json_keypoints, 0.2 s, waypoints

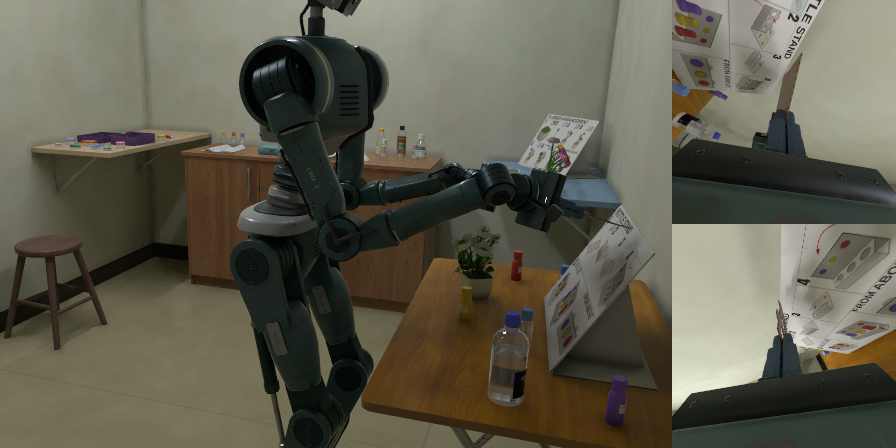R 603 -66 309, 70 64 -31, -21 -23 -95, 1. L 491 132 292, 84 -55 -6, 21 22 95, 1. Base. Camera 542 -1323 576, -32 91 -25, 94 33 2
{"right": {"points": [518.5, -142.4, 346.2, 605.1, -63.2, 319.1, 600.7, -68.0, 299.1]}, "left": {"points": [391.1, 197.8, 298.2, 493.5, 134.4, 301.4, 489.2, 129.9, 281.7]}, "base": [0.0, 0.0, 0.000]}

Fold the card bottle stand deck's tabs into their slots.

{"right": {"points": [519.0, -141.4, 348.3, 605.2, -62.0, 320.5, 601.5, -67.2, 301.5]}, "left": {"points": [391.7, 197.8, 299.5, 494.0, 134.4, 301.8, 489.8, 130.1, 282.7]}, "base": [-0.2, 0.1, 0.000]}
